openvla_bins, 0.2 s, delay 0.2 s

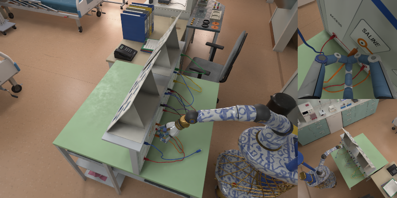R 69 231 1124, -65 54 54, -1 -72 70, 0, tips 0 -7 133, 6 4 130, -6 8 134. Base. Camera 1185, 0 -66 -75

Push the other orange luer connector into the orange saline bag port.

128 128 128 128 128 128 0 128 127 129 130 129 130 126 129 130 128 128 128
